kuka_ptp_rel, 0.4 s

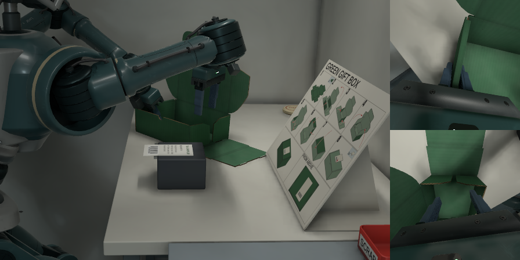R joints 111 29 -108 84 -67 80 -55, 516 -120 111, 0 11 -99, -96 -27 -3, 69. L joints 113 24 -125 108 -110 58 -89, 518 99 25, 49 2 -87, 1 -100 -2, 16. Torso joints 249. Base. Camera -475 -1098 487, 66 68 -30, 72 -69 2

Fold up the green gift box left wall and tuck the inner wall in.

R: PTP_REL {A1 0.00, A2 0.86, A3 -3.47, A4 0.75, A5 -0.01, A6 -2.45, A7 10.44}
R: GRIP(80.1)
L: PTP_REL {A1 0.11, A2 0.02, A3 0.05, A4 0.03, A5 0.13, A6 0.05, A7 -0.07}
SET_torso({t1 -0.8})
